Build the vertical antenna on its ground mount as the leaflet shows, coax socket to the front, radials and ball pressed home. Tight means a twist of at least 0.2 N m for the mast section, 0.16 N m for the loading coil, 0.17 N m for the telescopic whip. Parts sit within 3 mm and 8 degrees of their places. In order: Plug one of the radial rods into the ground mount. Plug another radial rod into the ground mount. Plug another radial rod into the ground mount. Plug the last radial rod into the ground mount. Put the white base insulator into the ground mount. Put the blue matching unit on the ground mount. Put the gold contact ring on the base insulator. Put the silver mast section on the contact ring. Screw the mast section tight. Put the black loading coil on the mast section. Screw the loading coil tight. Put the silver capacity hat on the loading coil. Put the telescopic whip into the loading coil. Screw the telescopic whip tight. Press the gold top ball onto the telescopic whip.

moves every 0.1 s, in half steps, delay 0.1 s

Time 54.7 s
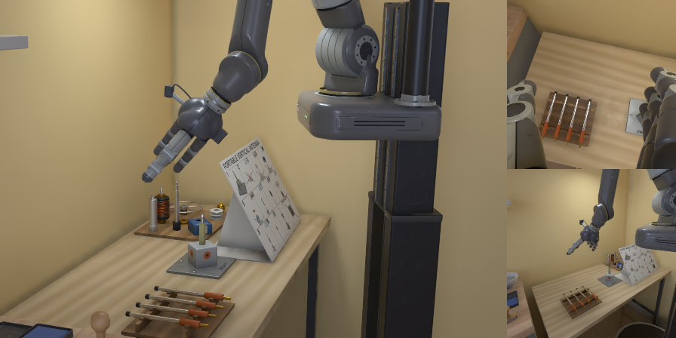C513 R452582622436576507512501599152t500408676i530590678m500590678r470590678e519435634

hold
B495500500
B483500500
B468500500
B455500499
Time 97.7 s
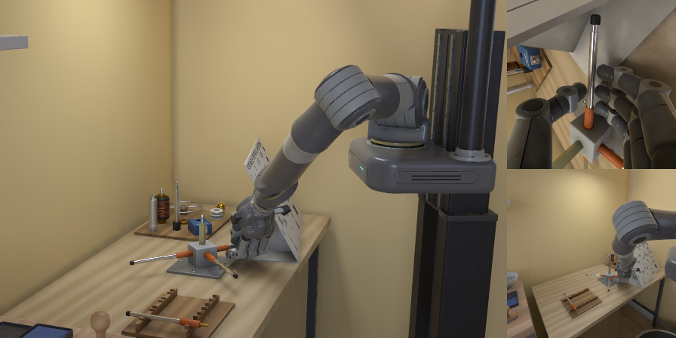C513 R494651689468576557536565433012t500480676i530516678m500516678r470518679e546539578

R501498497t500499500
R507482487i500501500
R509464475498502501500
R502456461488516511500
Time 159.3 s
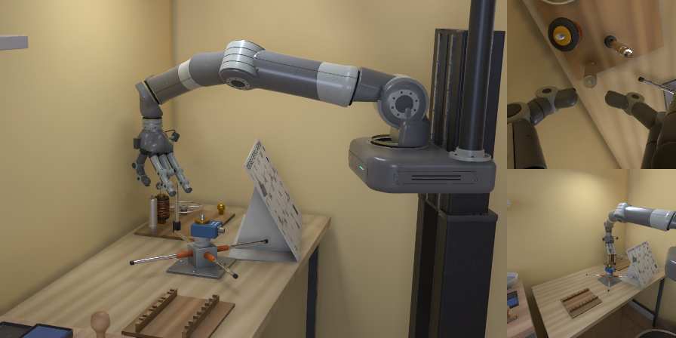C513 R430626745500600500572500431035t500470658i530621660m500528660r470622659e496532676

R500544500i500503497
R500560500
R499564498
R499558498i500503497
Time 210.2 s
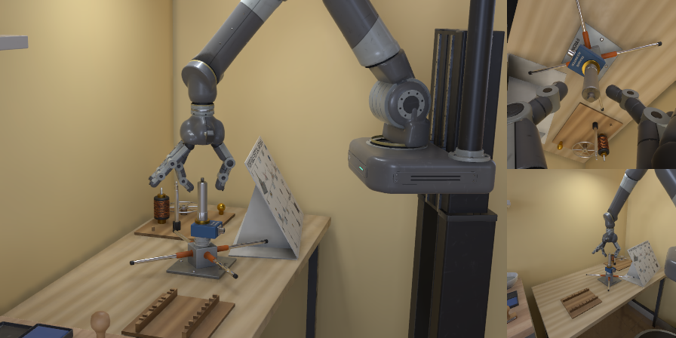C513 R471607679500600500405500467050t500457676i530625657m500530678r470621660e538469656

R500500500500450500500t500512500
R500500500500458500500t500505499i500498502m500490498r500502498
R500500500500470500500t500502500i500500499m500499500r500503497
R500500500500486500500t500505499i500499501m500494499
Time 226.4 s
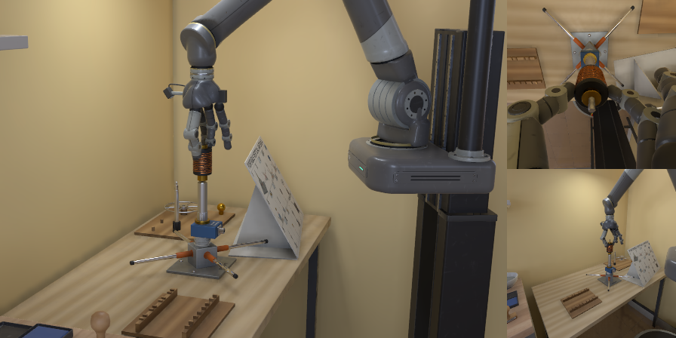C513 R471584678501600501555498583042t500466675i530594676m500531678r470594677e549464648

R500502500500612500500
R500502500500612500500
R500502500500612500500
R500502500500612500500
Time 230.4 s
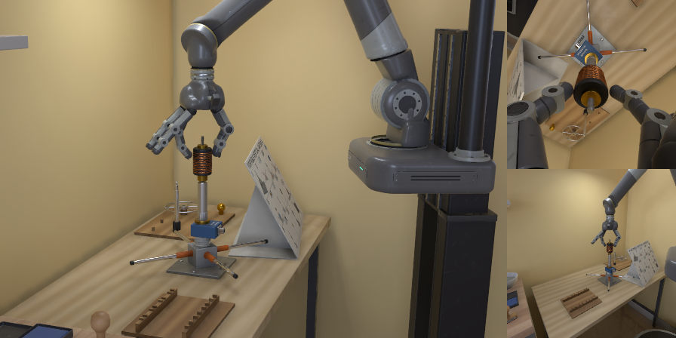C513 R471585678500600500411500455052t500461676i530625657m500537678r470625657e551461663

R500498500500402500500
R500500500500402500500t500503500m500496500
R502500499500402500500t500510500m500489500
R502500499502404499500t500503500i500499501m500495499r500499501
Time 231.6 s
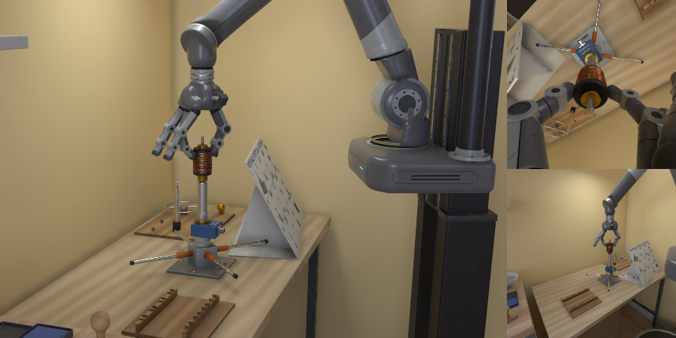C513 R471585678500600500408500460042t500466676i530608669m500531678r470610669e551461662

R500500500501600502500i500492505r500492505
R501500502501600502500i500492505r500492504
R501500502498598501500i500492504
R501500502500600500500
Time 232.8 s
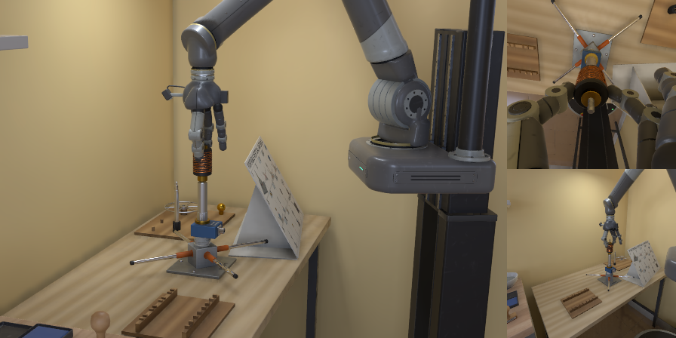C513 R471585679500600499540501592042t500466676i530594676m500531678r470595676e549463649

R502500499502606499500
R502500499502608499500
R502500499500608500500
R502500499500608500500
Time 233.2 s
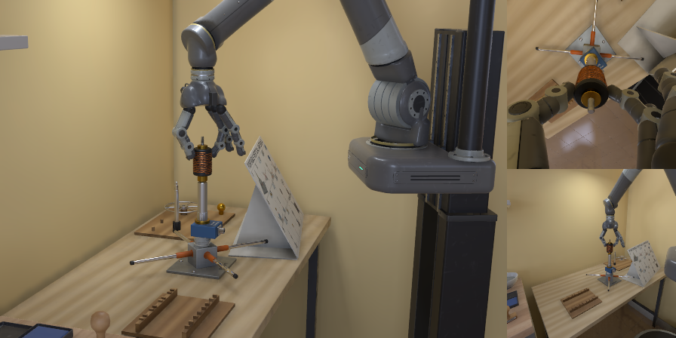C513 R471585679500600499595500532042t500466676i530594676m500531678r470595676e547466642

R502500499502608499500
R502500499502608499500
R502500499500608500500
R502500499500592500500
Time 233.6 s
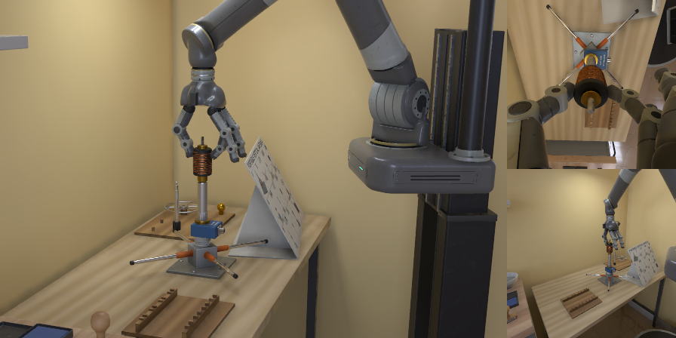C513 R471585678500600500592500460042t500466676i530594676m500531678r470595676e545469633

R500500500500548500500
R500498500500512500500
hold
hold
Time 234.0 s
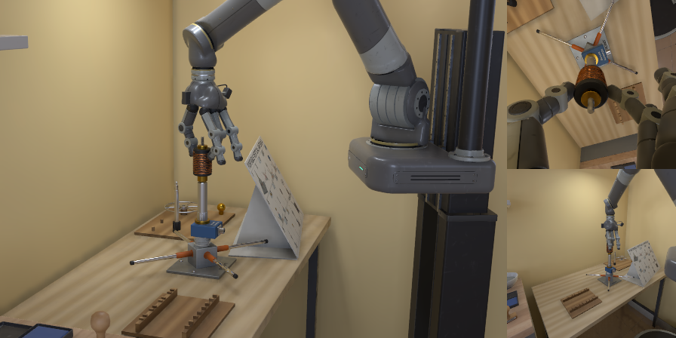C513 R471585678500600500574500433042t500466676i530594676m500531678r470595676e543473627

hold
hold
R502498499
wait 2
R502498499500502500500t500506498m500492498e495508487
R502498499500494500500t500501500m500499500e497510486
R502498499500452500500t500499500m500501500e507490517
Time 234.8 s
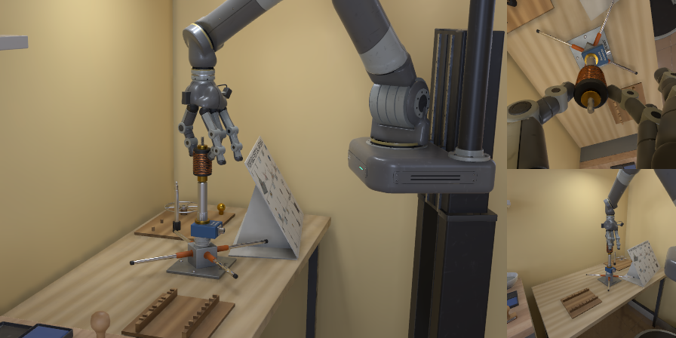C513 R471585678500600500574500432042t500466676i530594676m500531678r470595676e543474626

R501498502500410500500t500498500m500503500
R501500502500392500500t500497500m500504500
R500500500500390500500t500497500m500504500
R500498500500392500500t500497500
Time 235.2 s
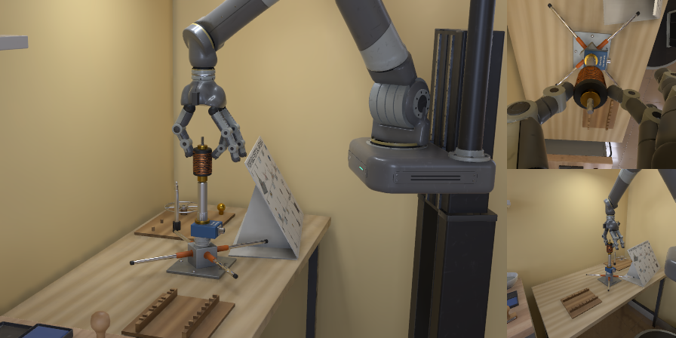C513 R471585679500600500599500484048t500463676i530594676m500533678r470595676e545470633

R499498503500392500500t500498500
R498498501500392500500t500499500i500514493m500501500r500513493
R498500501500392500500i500517491r500517491
R500500500500392500500t500501500i500517490r500517490
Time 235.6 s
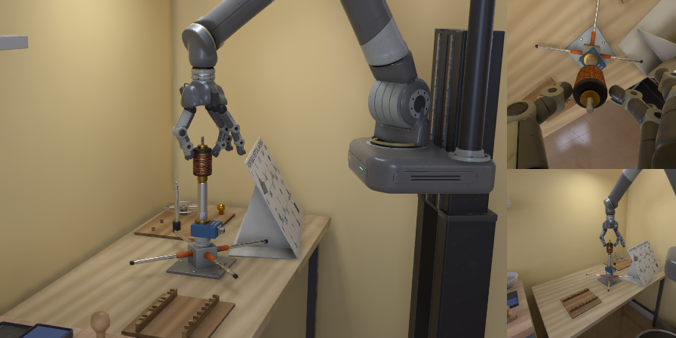C513 R471585679500600500570500571053t500460676i530601673m500536678r470601674e548464646

R500500500500392500500i500516489r500516489
R500500500500394500500i500514490r500513490
R500500500499396498500i500511492r500511491
R500498500499396498500i500506495
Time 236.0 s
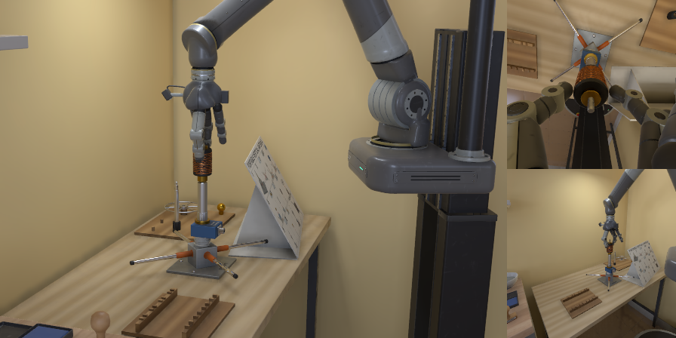C513 R471585679500600500494500600052t500461676i530621660m500536678r470620661e550463652

R498500501500396500500
R500500500500398500500
R500500500500398500500
R500500500500398500500i500502498
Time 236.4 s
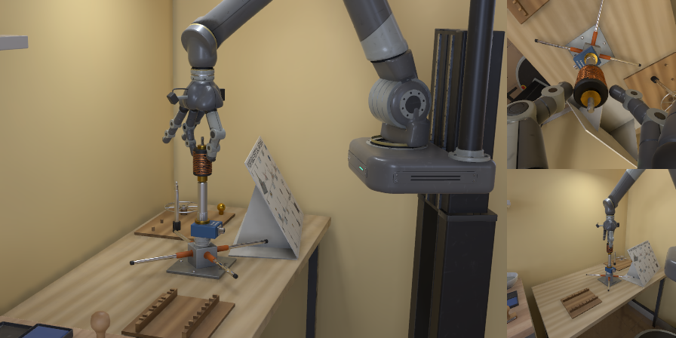C513 R471585679500600500431500572052t500461676i530623658m500536678r470624657e550462656

R500500500499396498500
R500500500499398498500
R499500498500400500500
R501498497500402500500
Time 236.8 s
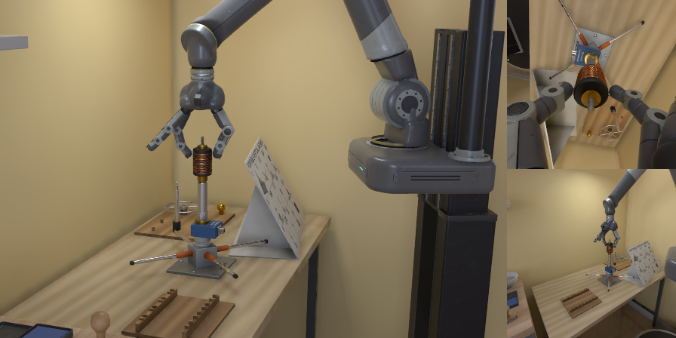C513 R471585679500600500400500500052t500461676i530623659m500536678r470624657e551462661

R502498499500402500500
R500500500500402500500
R500500500500402500500
R500500500500402500500t500505500i500502498m500496500
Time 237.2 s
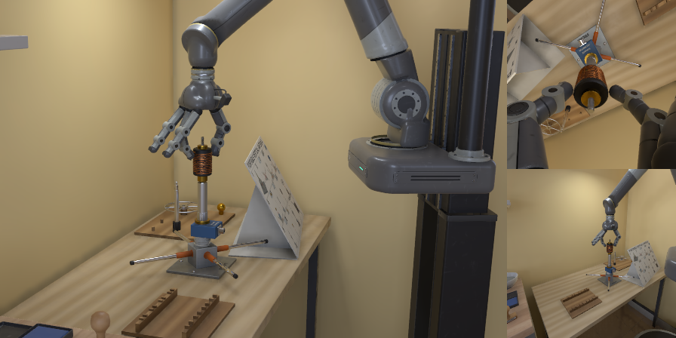C513 R471585678500600500428500430052t500461676i530623659m500536678r470624657e552461664

R500500500500402500500t500507500m500494500
R501500502502408499500t500504499i500501499m500495499r500499501
R500500500502472499500t500506498i500498501m500491498r500493506
R499500498500552500500t500508497i500494505m500487496
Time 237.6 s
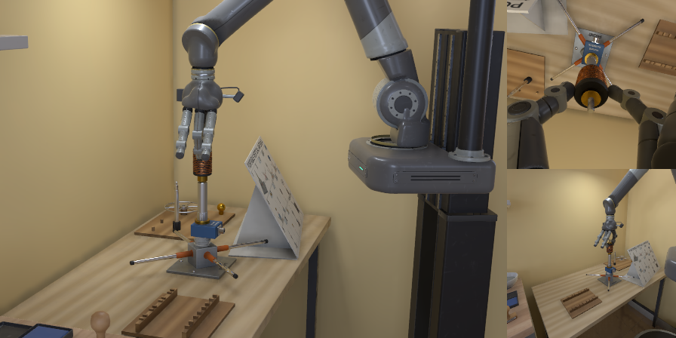C513 R471585678500600500496500400045t500465676i530622659m500533678r470624657e552461667

R500500500500592500500i500492506r500492506
R500500500500600500500t500510498i500493505m500486497r500492506
R500500500498600501500i500495503r500492506e496500480
R500500500498600501500i500499501m500487497r500492505
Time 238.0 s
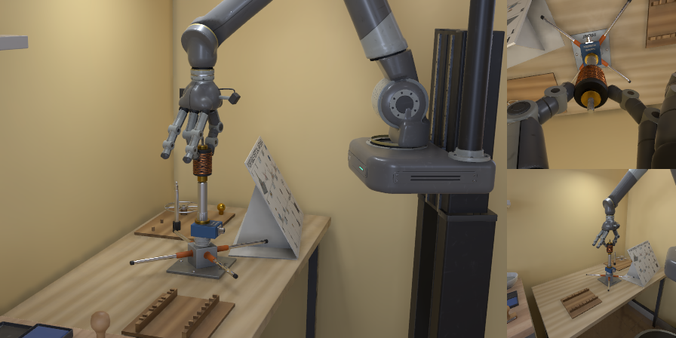C513 R471585678500600500443500418042t500465675i530610669m500531677r470616664e552461665

R500500500500598500500i500501499r500492505
R500500500500598500500r500492505
R500500500500600500500r500492505
R500500500500602500500r500492505
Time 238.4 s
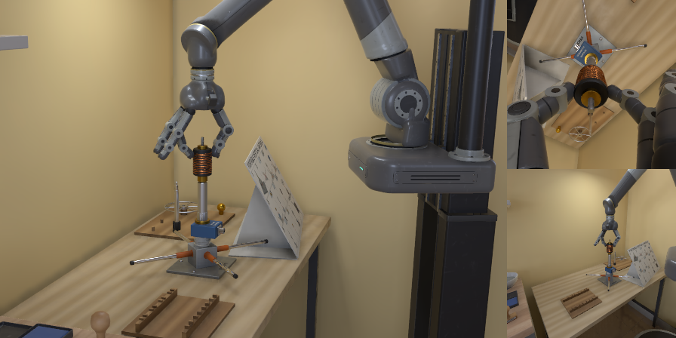C513 R471585678500600500402500481042t500466675i530604673m500531678r470606670e551461661

R501500502500602500500
R501500502500602500500
R501500502500604500500
R501500502500604500500
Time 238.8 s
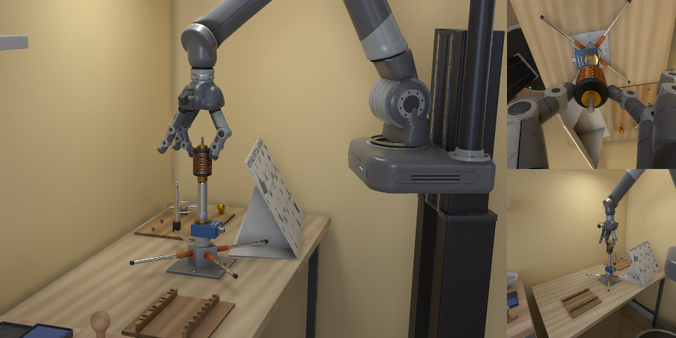C513 R471585679500600500418500557042t500466675i530603674m500531678r470599675e550462657

R501500502500604500500
R501500502500604500500
R503500501500602500500
R502500499502602499500
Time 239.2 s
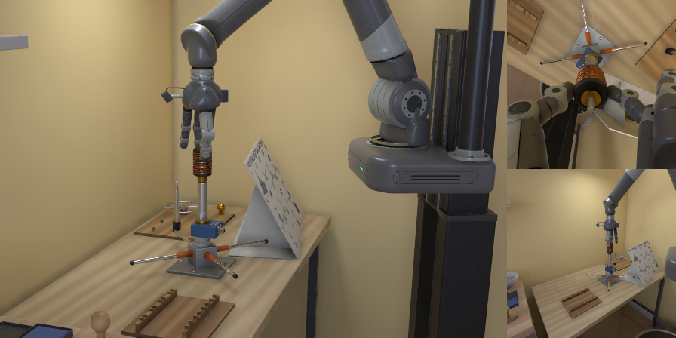C513 R471585679500600499495501600042t500466676i530602674m500531678r470598675e549463652

R502500499502604499500e495508464
R502500499501604502500
R502500499501606502500
R502500499500608500500
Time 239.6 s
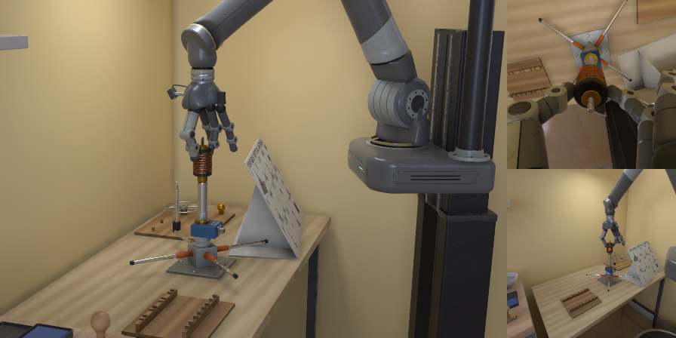C513 R471585679500600500561500579042t500466676i530602674m500531678r470598675e548464646

R502500499500608500500
R502500499500608500500
R502500499500610500500
R502500499500610500500
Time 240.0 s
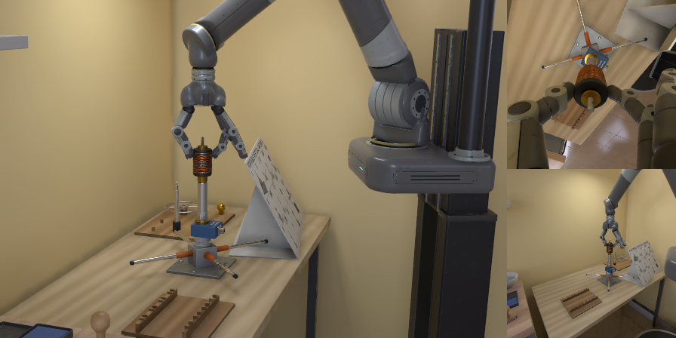C513 R471585678500600500600500496042t500465676i530602674m500531678r470598675e546469635

R502500499502608499500
R500500500502582499500
R500500500500538500500
hold
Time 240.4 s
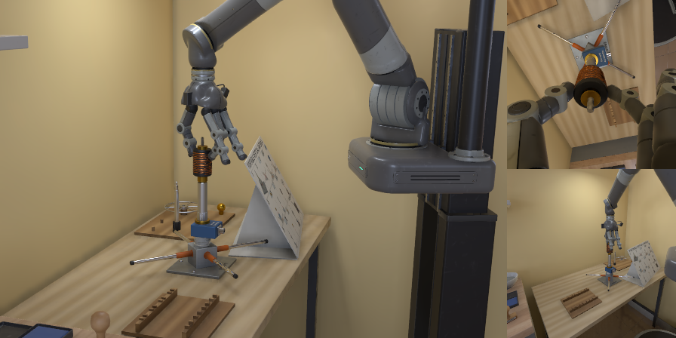C513 R471585678500600500576500435042t500465676i530602674m500531678r470598675e543474626

hold
hold
R502500499500500500500t500505499i500503498m500493498e498506492
R502500499500494500500t500501500i500501500m500500501e497508490
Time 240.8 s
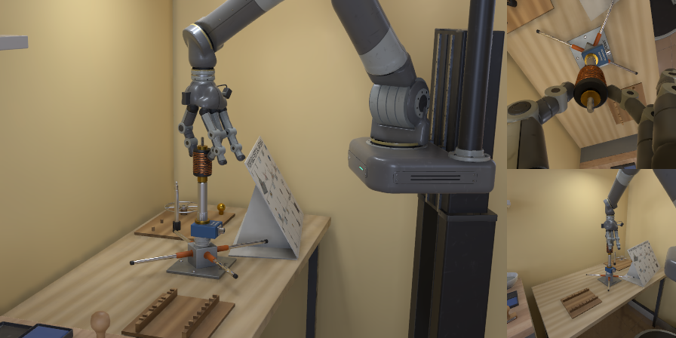C513 R471585678500600500574500433042t500465676i530602674m500531678r470598675e543474625

R502500499500454500500t500498500m500502500
R501500502499410498500t500497500m500503500
R501500502499392498500t500497500m500504500
R500500500500390500500m500504500r500502499
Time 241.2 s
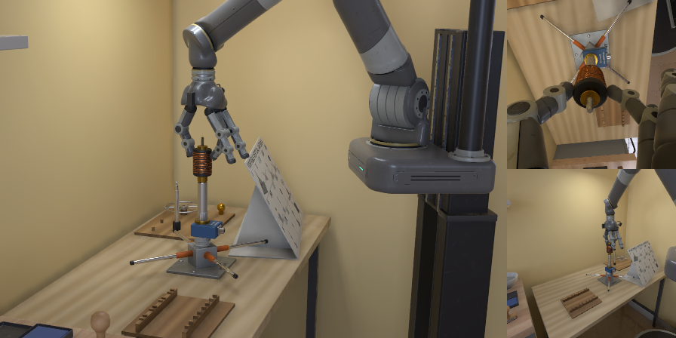C513 R471585679500600500596500473047t500462676i530603673m500533678r470598675e545470632

R500498500500390500500i500507496r500509495
R499498503500390500500i500512492r500514491
R498498501500392500500i500512492m500501500r500514491
R500500500498392501500i500509493r500514490
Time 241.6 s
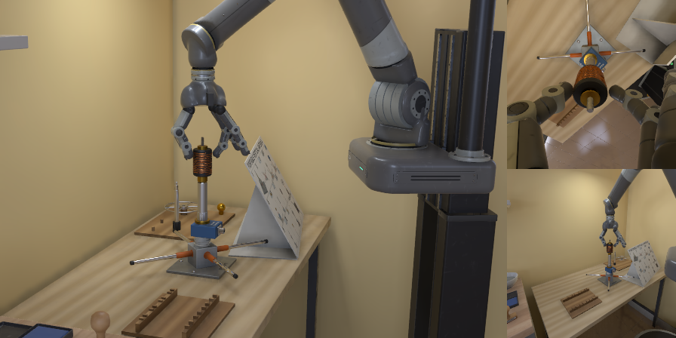C513 R471585679500600500589500546052t500461676i530608670m500536678r470605672e547466641

R500500500498392501500i500507495r500513490
R498500501500392500500r500510492
R498498501500394500500i500505496
R500500500499398498500i500507494r500503497
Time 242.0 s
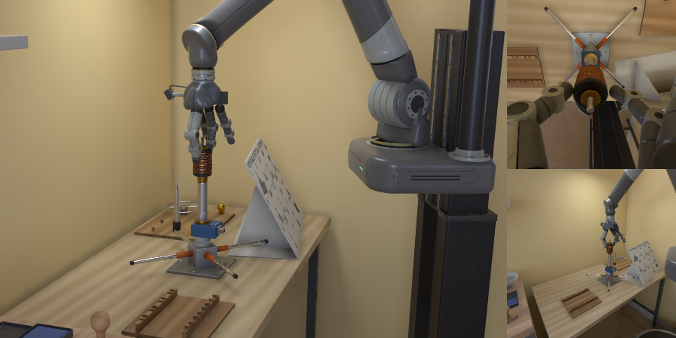C513 R471585679500600500514500599052t500461676i530618663m500536678r470622659e549463651

R500500500499398498500i500506495
R500500500500396500500r500501499
R499500498500396500500i500502498
R500500500500398500500
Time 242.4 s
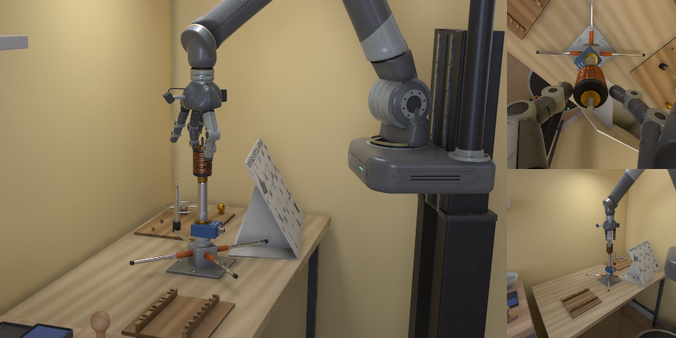C513 R471585679500600500446500584052t500461676i530624658m500536678r470624657e550462655

R500500500500398500500
R500500500499398498500i500502498
R500498500499398498500i500503497
R499500498500400500500
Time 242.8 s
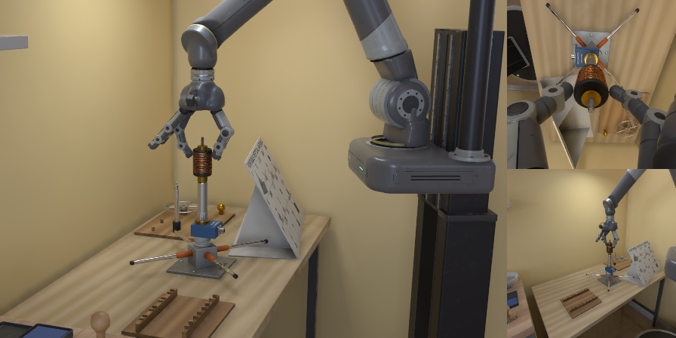C513 R471585679500600500401500510052t500461676i530622659m500536678r470624657e551462660

R502500499500402500500
R502500499500402500500
R500500500500402500500i500504496
R500500500500402500500
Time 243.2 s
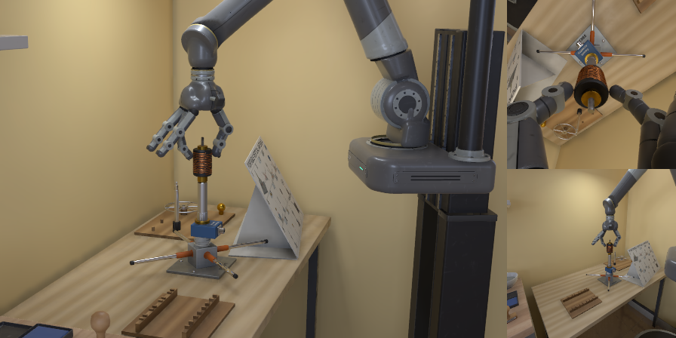C513 R471585678500600500422500438052t500461676i530622659m500536678r470624657e552461664

R500500500500402500500t500504500i500503497m500496500
R500500500500402500500t500507500m500494500
R500500500500408500500t500504499i500502498m500495499r500499501
R500500500500470500500t500500499i500503497m500496500r500501500
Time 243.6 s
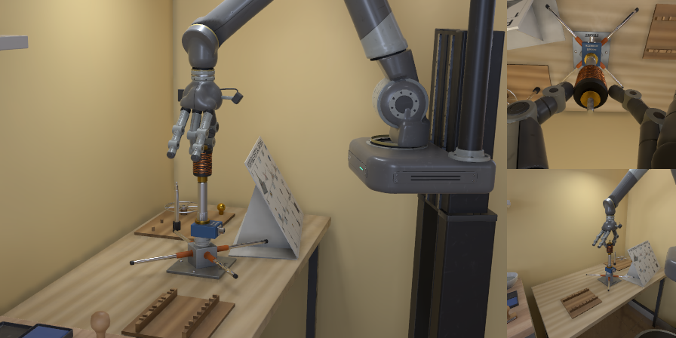C513 R471585678500600500478500402047t500463676i530622660m500534678r470624657e552461666

R500500500500550500500t500502500
R499500498500592500500t500506499i500501499m500492498r500496503e494500480
R498500501500600500500t500511498i500497502m500487496r500493506
R498500501500600500500i500493505m500485496r500491508
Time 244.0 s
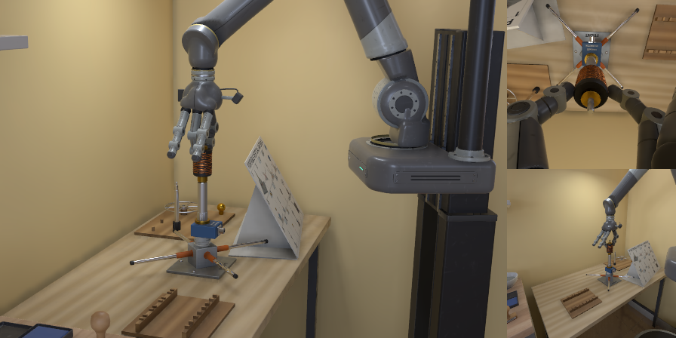C513 R471585678500600500460500408044t500464676i530621661m500532678r470624658e552461665

R500498500500600500500t500511497i500493506r500493506
R500498500500600500500i500496503r500494504
R501500502500598500500i500498501r500494504
R501500502500598500500t500510498
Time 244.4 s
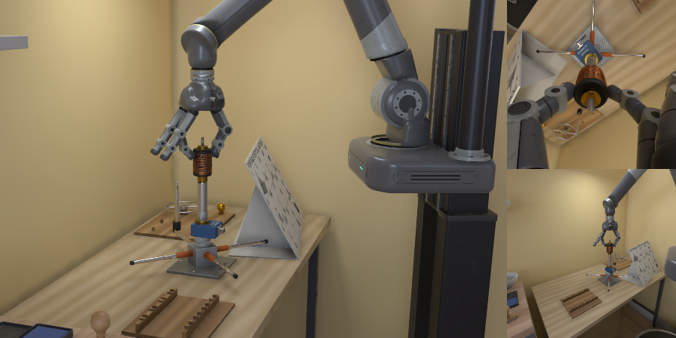C513 R471586678500600500407500463042t500465676i530611668m500531678r470612668e551461662

R501498502500602500500i500497502
R501498502500602500500i500495503r500503498
R501500502500602500500
R501500502501604502500
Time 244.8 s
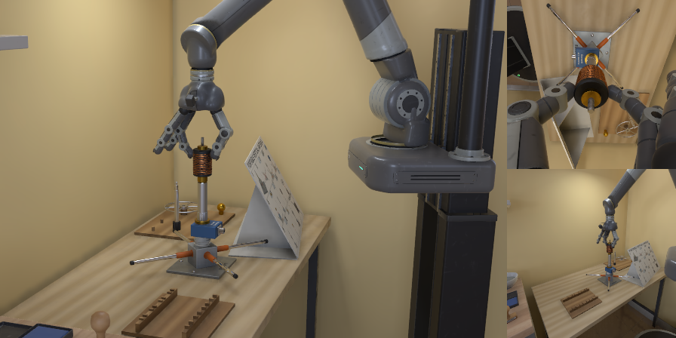C513 R471586678500600500408500539042t500466676i530608670m500531678r470604673e550462658

R501498502501604502500i500497502r500503498
R501498502500604500500e497506472
R501500502500604500500
R503500501500602500500
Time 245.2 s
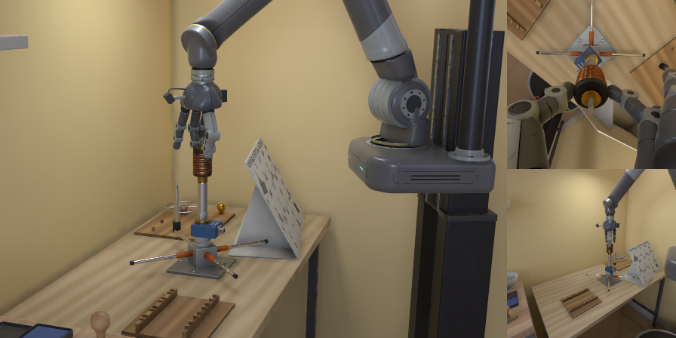C513 R471586679500600500475500597042t500465676i530603673m500531678r470605672e549463652

R503500501500604500500i500501499
R503500501500608500500
R502500499500608500500
R502500499502608499500i500498501
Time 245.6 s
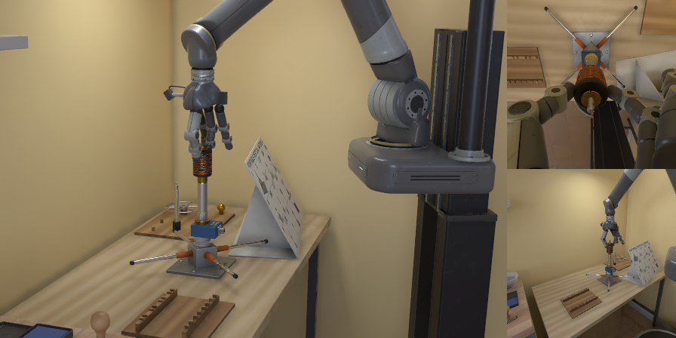C513 R471586679500600499554500584042t500465676i530603673m500531678r470605672e548465646

R502500499502608499500
R502500499501608502500i500496502
R502500499501608502500
R502498499500608500500
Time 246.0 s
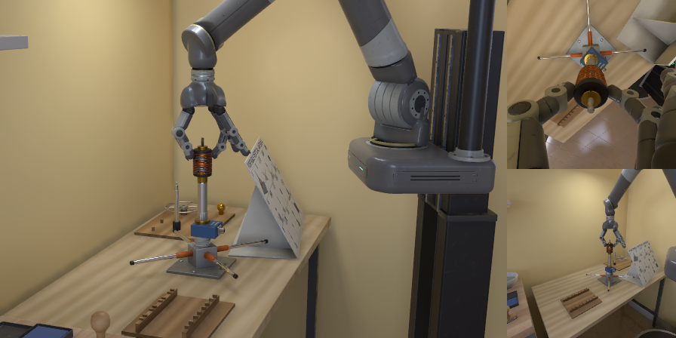C513 R471586679500600500597500526042t500465676i530601674m500531678r470605672e547467639

R502500499499608498500i500498501
R502500499500608500500
R502498499502580499500
R500498500502534499500
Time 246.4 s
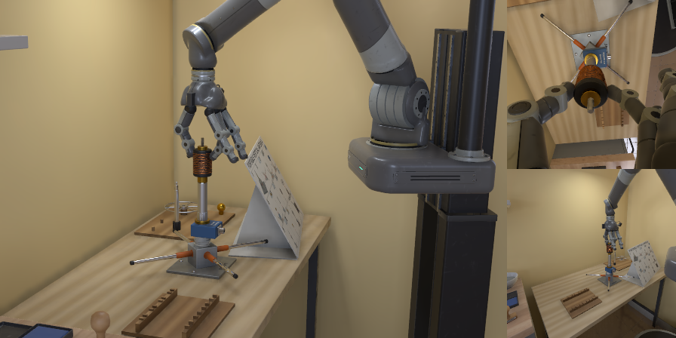C513 R471586678500600500583500445042t500465676i530599675m500531678r470605672e544473627

R500500500500506500500
hold
Ri500499500m500487496r500503498
Rt500505499m500494499r500501499e496506493
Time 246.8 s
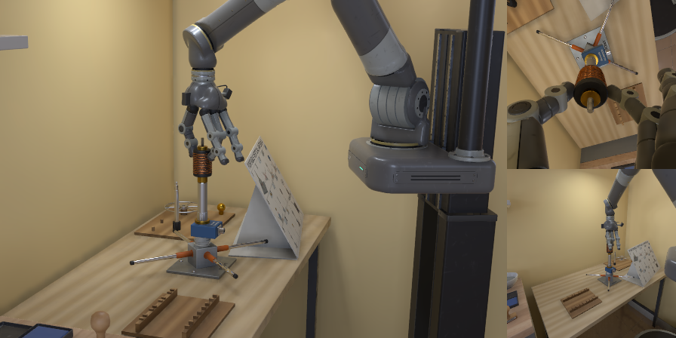C513 R471586678500600500574500433042t500465676i530599675m500531678r470605672e543475624

R502498499500500500500t500499500i500501500m500501500r500501500
R502498499500472500500t500498500i500501500m500502500e501496506
R501500502499424498500t500497500m500503500r500502499
R501500502499396498500t500497500m500504500
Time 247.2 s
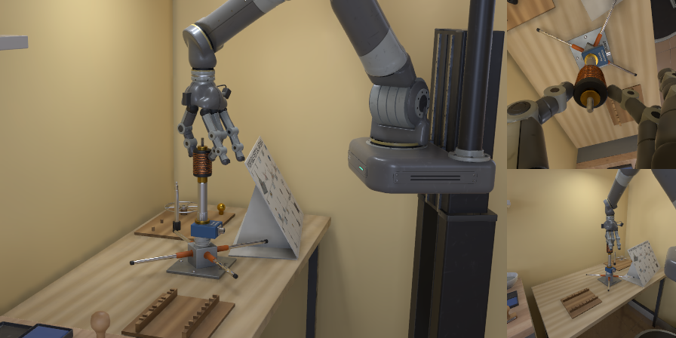C513 R471586678500600500580500439045t500463676i530599675m500532678r470604673e543475624

R500500500500392500500t500497500i500501499m500504500
R500498500500392500500t500498500i500506497r500504497
R500498500500392500500t500499500i500514491r500510493
R499500503498392501500i500519487m500501500r500514490
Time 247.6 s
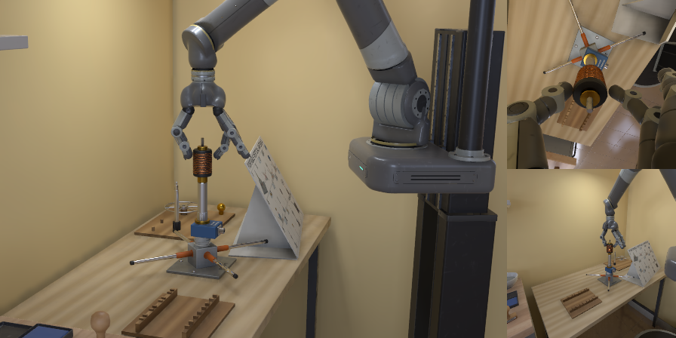C513 R471586678500600500596499528053t500460676i530602673m500536678r470607671e547467639

R499500503498392501500i500517487r500514489
R498498501500392500500i500513490r500507494
R499498498500392500500i500508494r500505496
R500500500500392500500r500505496
